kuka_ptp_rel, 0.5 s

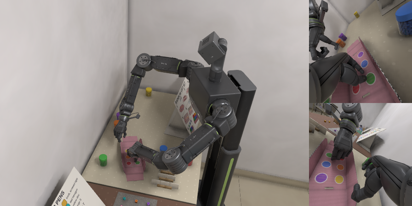R joints 90 39 -138 93 44 9 46, 503 -124 70, 2 22 -97, 55 81 20, 28, tips 13 11 90, 13 68 91, 5 37 63, -8 34 56, -18 33 50. L joints 64 25 -103 83 92 -32 -40, 444 -12 14, 0 -1 -100, -1 100 -1, 1, tips 12 -29 104, 14 -48 105, 6 -37 62, -8 -34 56, -18 -33 50. Torso joints 780. Base. Camera 697 1204 1335, -22 -78 -59, -97 23 6

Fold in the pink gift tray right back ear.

R: PTP_REL {A1 -8.38, A2 -2.24, A3 5.81, A4 -18.92, A5 -17.58, A6 26.44, A7 3.83}
R: GRIP(28.1)
L: PTP_REL {A1 -0.03, A2 -0.07, A3 0.08, A4 -0.20, A5 0.20, A6 -0.09, A7 -0.23}
L: GRIP(0.6)
